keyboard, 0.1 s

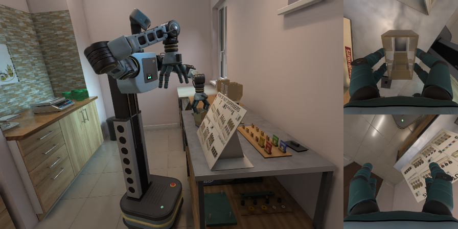R 1 113 826, 0 100 0, 74 0 68, 112, tips 19 -66 131, 19 66 131, -19 66 131, -19 -66 131. L 170 375 1212, 0 100 1, -94 0 -35, 51, tips 19 33 130, 19 -35 131, -19 -35 131, -19 33 131. Base. Camera 494, -3 30 95, 100 9 0

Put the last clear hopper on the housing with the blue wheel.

L> r5 x15 index 0 -1 0
